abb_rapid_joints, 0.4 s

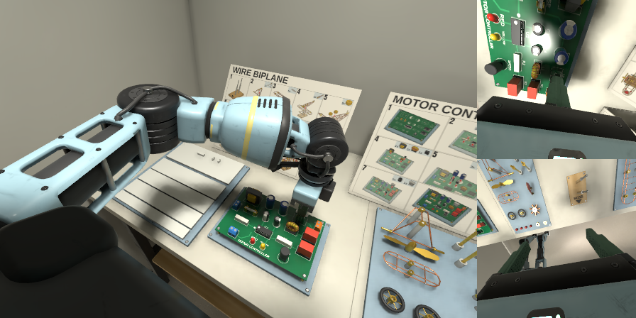R joints 11 128 27 104 128 -90 28, 410 -384 324, 0 0 -100, 0 -100 0, 110. L joints 112 21 -96 89 -92 83 -22, 520 74 50, 1 0 -100, 100 1 1, 0. Torso joints 432. Base. Head 31 41. Camera 168 44 492, 64 39 -66, 52 -85 0
T_ROB_R: MoveAbsJ [10.7,127.8,27.4,104.2,128.0,-90.1,27.8], vmax, fine, tool0;
T_ROB_R: g_MoveTo 110.0;
T_ROB_L: MoveAbsJ [112.0,21.3,-96.3,88.8,-92.1,82.6,-21.9], vmax, fine, tool0;
T_ROB_L: g_MoveTo 0.0;
Set_torso [431.9];
Set_base [0.0,0.0,0.0];
Set_head [31.4,41.3];

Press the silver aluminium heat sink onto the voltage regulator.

T_ROB_R: MoveAbsJ [11.4,127.6,27.4,104.4,128.1,-90.4,27.9], vmax, fine, tool0;
T_ROB_L: MoveAbsJ [114.8,23.0,-94.5,92.3,-90.0,85.2,-20.3], vmax, fine, tool0;
T_ROB_L: g_MoveTo 0.2;
Set_base [0.1,-0.1,0.0];
